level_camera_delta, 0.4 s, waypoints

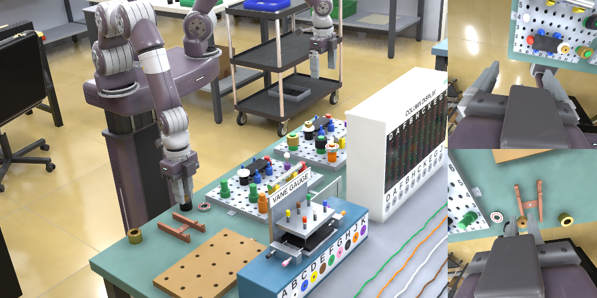R -183 793 1291, 0 100 0, -67 0 -74, 22. L 281 676 1856, 0 100 0, -67 0 -74, 94. Base. Camera 892, -4 46 89, 100 10 0

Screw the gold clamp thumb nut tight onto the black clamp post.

R599501607500500500496 L500500500 B500500500
